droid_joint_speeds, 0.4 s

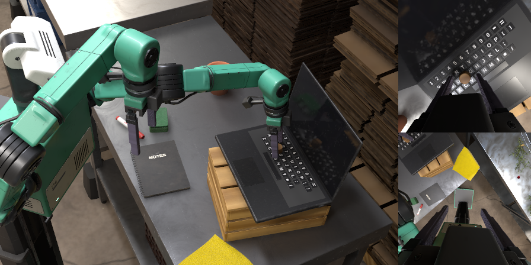R joints 154 13 -98 82 152 -106 73, 332 7 486, 0 0 -100, 0 -100 0, 80. L joints 115 -6 125 68 61 67 131, 589 357 192, 16 1 -99, 4 -100 0, 56. Torso joints 944. Camera 686 -724 1328, -21 67 -72, 95 32 3

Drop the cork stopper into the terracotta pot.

[0.00, 0.00, 0.00, 0.00, 0.00, 0.00, 0.00, 0.00, -0.01, 0.00, 0.00, -0.01, 0.00, 0.01, 0.01, 0.71, 0.000]
